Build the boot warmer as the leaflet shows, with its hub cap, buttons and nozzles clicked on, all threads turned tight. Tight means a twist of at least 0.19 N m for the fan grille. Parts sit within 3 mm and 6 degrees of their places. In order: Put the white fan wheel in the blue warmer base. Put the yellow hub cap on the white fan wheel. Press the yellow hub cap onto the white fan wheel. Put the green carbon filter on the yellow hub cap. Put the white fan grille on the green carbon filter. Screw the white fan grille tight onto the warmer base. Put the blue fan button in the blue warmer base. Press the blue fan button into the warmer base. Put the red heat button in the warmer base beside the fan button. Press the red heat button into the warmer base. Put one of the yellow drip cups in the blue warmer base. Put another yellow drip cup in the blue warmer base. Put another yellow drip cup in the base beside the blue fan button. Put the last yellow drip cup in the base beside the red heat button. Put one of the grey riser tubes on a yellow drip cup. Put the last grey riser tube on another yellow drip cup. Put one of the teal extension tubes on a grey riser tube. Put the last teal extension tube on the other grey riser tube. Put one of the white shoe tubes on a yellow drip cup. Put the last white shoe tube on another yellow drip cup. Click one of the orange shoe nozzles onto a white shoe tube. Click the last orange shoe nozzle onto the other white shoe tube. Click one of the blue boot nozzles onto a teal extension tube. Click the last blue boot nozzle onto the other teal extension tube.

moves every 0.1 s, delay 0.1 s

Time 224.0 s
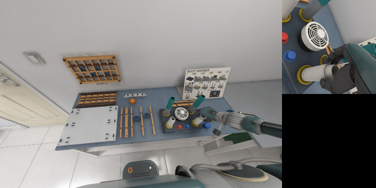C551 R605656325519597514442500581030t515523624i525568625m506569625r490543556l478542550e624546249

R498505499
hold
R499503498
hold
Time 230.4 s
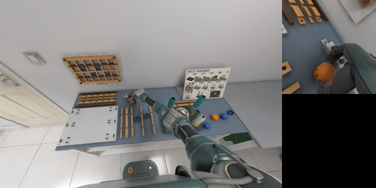C551 R478687382500600500441500581064t515507624i524586626m506586625r490540566l478539559e542613301

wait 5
R500499498
hold
hold
hold
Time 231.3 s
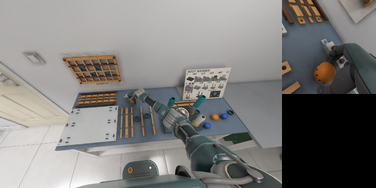C551 R478686382500600500441500581064t515507624i524586626m506586625r490540566l478539559e542613301

Rt500506500i500495500m500495500
hold
Rt500506500i500495500m500495500
Rt500505500i500495500m500495500
Rt500504500i500495500m500495500
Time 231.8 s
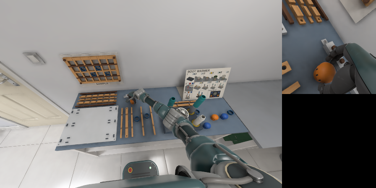C551 R478686382500600500441500581054t515512624i524581626m506581626r490540566l478539559e542613301

Rt500504500i500495500m500495500
R499499499t500504500i500495500m500495500
Rt500501500i500499500m500499500
Rt501516498i499493499m500493498r500500499l501500499
Rt503532492i498485497m500486495r500500497l501500497
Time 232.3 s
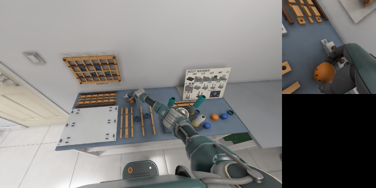C551 R478686382500600500441500581046t515515624i524576626m506576626r490540566l478539559e542613301

Rt504542486i498479495m499480493
Ri498479494r500500497l500500497
R500493497t504541485i497476494m500478492r500500497
R500483496m500478492l500500498
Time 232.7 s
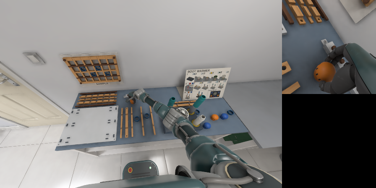C551 R478686382500600500441500581042t515518624i524575625m505575625r490540562l479539556e542613301

R503471490r500500497l501501498e523499500
R506459481e534499497
R510452474r500501497l500501498e538499494
R510450472e535497493
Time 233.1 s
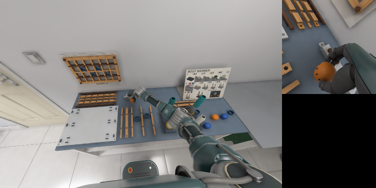C551 R479676378500600500441500581042t516518624i524575626m505575625r491540559l479540554e552613300

R510450472e531494495
R509450473t503541485r499501499l500501498
R509450473
R510450473
